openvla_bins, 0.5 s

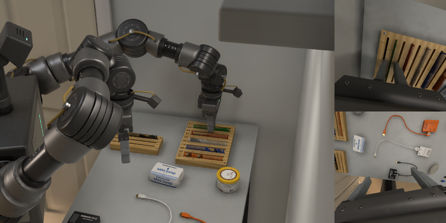R -110 83 1425, 3 83 55, 13 55 -83, 110. L 150 50 1898, 3 83 55, -23 54 -81, 20. Base. Camera 1992, -3 -83 -55

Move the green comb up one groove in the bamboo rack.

128 128 128 128 128 128 255 126 108 112 128 128 128 55 128 128 128
